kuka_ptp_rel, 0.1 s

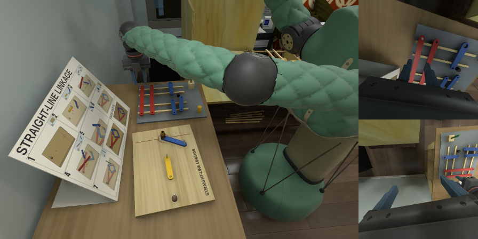R joints -18 126 26 100 124 -88 23, 685 -512 320, 0 0 -100, 0 100 0, 110. L joints 103 -5 -101 64 -73 86 -31, 832 -287 94, -1 1 -100, -99 14 1, 32. Torso joints 476. Camera 845 466 576, -17 -69 -71, -97 26 -1

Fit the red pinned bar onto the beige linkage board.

L: PTP_REL {A1 -0.18, A2 -0.24, A3 -0.07, A4 -0.35, A5 -0.08, A6 -0.08, A7 -0.11}
